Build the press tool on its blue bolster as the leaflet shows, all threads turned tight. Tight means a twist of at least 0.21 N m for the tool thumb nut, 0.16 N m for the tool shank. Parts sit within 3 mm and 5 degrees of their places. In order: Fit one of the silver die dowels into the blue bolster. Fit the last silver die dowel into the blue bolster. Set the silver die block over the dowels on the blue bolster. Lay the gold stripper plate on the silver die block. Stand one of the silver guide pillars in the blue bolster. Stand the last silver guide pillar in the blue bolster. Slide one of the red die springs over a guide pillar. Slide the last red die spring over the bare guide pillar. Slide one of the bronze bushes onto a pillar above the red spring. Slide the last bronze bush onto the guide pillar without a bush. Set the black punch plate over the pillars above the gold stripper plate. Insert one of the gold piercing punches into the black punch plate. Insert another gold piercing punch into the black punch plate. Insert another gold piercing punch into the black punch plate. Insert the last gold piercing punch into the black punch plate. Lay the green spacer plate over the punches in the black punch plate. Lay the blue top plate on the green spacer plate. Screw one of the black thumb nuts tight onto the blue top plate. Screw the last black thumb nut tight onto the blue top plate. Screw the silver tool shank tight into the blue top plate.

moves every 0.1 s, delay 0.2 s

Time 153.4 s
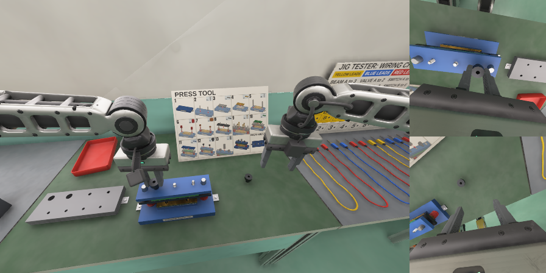C538 R549580317500600500599500486068e611526281 L461586307500600500404500528026e394518283

L499500500500557500500e498502499
L499500500500557500500
L499500500500557500500
L499500500500556500500e500501500
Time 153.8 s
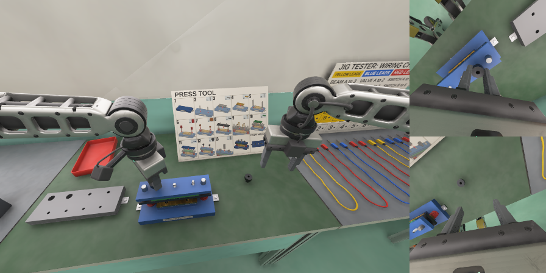C538 R549580317500600500599500486068e611526281 L461586307500600500457500590026e394519283

L499500500500556500500
L499500500500557500500
L499500501500557500500
L499500501500557500500e500501500
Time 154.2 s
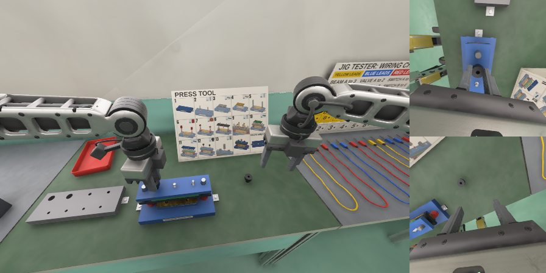C538 R549580317500600500599500486068e611526281 L461586307500600500527500596026e394520283

L499500501500557500500
L499500501501557500500
L499500501501556500500e498500499
L499499501501556500500
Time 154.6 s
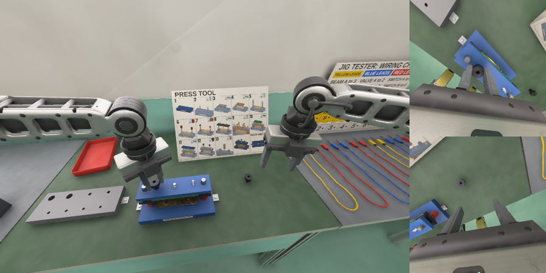C538 R549580317500600500599500486068e612526281 L461586307500600500590500544026e394522283

L499499501501557500500
L500499501501557500500
L500499501500557500500e500500500
L500499501500557500500
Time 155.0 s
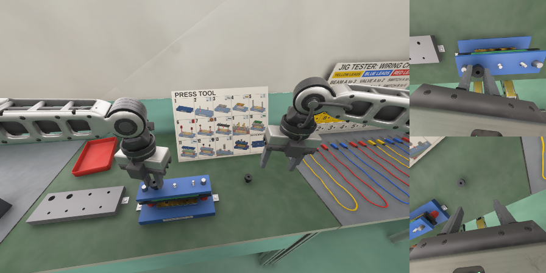C538 R549580317500600500599500486068e612526281 L461586307500600500589500454026e393523283

L500499501501544500500
L500499501501522500500
hold
hold
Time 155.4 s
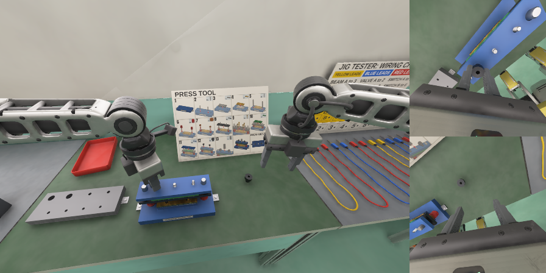C538 R549580317500600500599500486068e612526281 L461586307500600500555500417026e393523283

L500499501500500500510
L500499501500500500509
hold
hold
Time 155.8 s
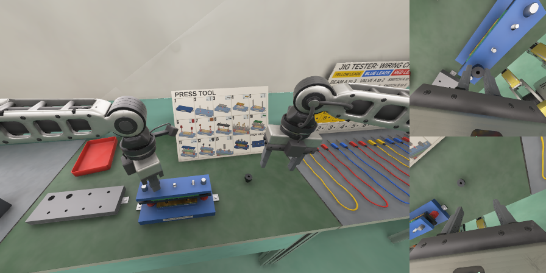C538 R549580317500600500599500486068e612526281 L461586307500600500555500416035e393523283

L500501499501496500500
L500500500500477500500e501496500
L500500500500456500500
L501500500500445500500
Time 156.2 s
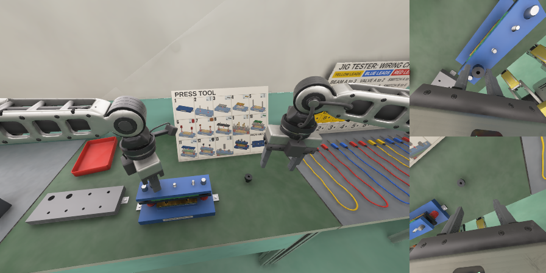C538 R549580317500600500599500486068e612526281 L461586307500600500572500431035e393522283

L500500500500443500500
L500500500500443500500e501495500
L500500500500443500500
L500500500500443500500
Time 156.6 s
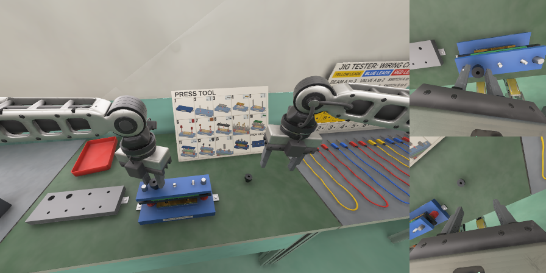C538 R549580317500600500599500486068e612526281 L461586307500600500600500507035e394521283

L500500500500443500500
L500500500500443500500e500498500
L500500500500444500500
L500500500500444500500e501496500
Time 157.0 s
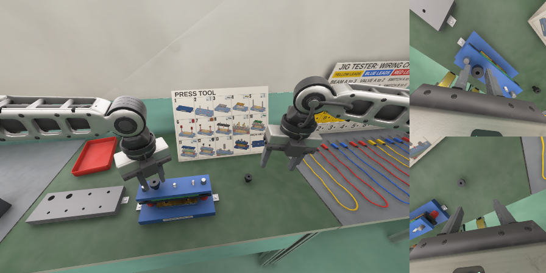C538 R549580317500600500599500486068e612526281 L461586307500600500562500579035e394521283

L500500500500443500500
L500500500500443500500
L500500500500443500500e501495500
L500500500500443500500
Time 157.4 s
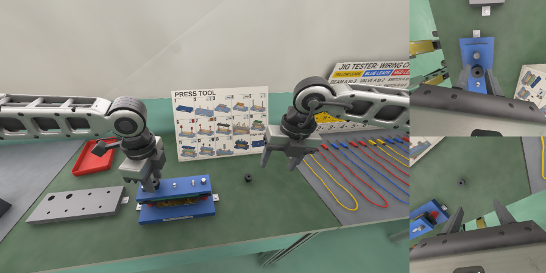C538 R549580317500600500599500486068e612526281 L461586307500600500494500600035e394520283

L500500500500444500500
L500500500500444500500
L500500500500443500500e501496500
L500500500500443499500
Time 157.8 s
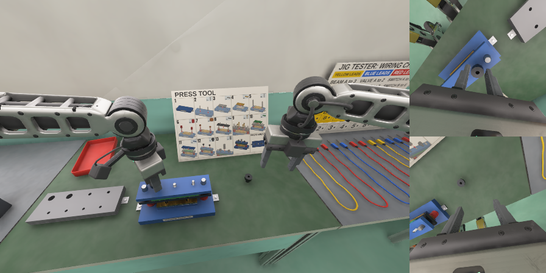C538 R549580317500600500599500486068e612526281 L461586307500600500416500554035e394519283

L500500500500443499500
L500500500500443500500e501496500
L500500500500443500500
L500500500500444500500
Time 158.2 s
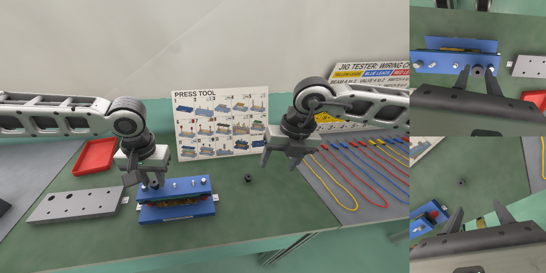C538 R549580317500600500599500486068e612526281 L461586307500600500404500474035e394517283

L500500500500444500500e501496500
L500500500500443500500
L500500500500447500500
L500500500500466500500
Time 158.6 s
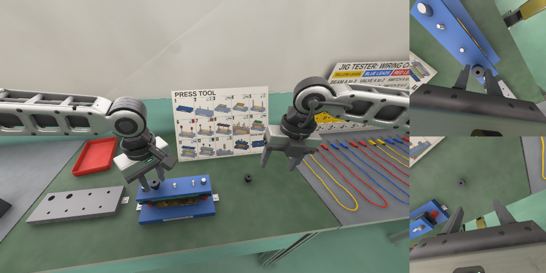C538 R549580317500600500599500486068e611526281 L461586307500600500454500411035e395516283

hold
hold
hold
L500500500500500500483
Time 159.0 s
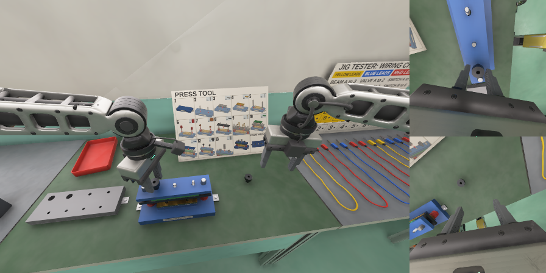C538 R549580317500600500599500486068e612526281 L461586307500600500473500404035e395516283

hold
hold
hold
L500500500500513499500e500498499
L500500500500535499500
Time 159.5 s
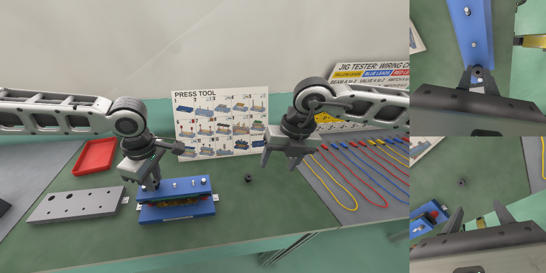C538 R549580317500600500599500486068e612526281 L461586307500600500473500404026e395516283

L500500500500551500500
L500500500500556500500
L500500500500557500500e500501500
L500500500500557500500
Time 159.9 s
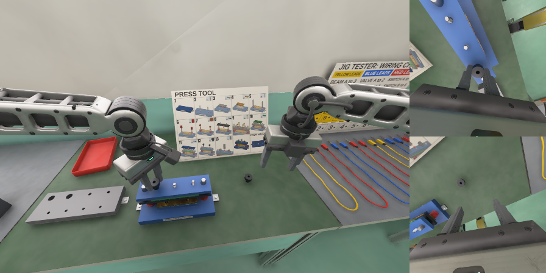C538 R549580317500600500599500486068e612526281 L461586307500600500421500439026e395517283

L500500500500557500500
L500500500500557500500
L500500500500556500500e499501500
L500500500500556500500
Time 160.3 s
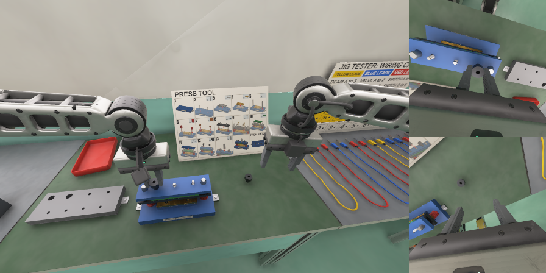C538 R549580317500600500599500486068e612526281 L461586307500600500400500508026e394518283

L499500500500557500500
L499500500500557500500e498502499
L499500500500557500500
L499500500500557500500
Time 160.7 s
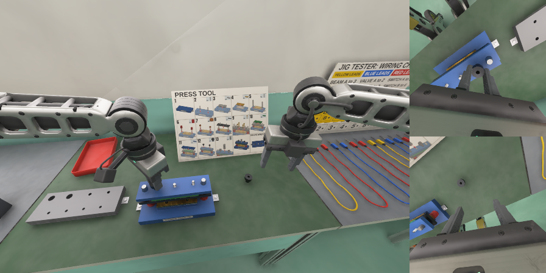C538 R549580317500600500599500486068e611526281 L461586307500600500439500579026e394519283

L499499500500557500500e500501500
L499499500500557500500
L499499501500557500500
L499499501500556500500e500501500
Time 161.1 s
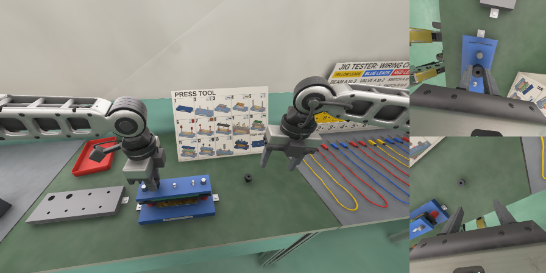C538 R549580317500600500599500486068e611526281 L461586307500600500518500598026e394520283

L499499501501556500500
L499499501501557500500
L499499501501557500500e499500499
L499499501500557500500
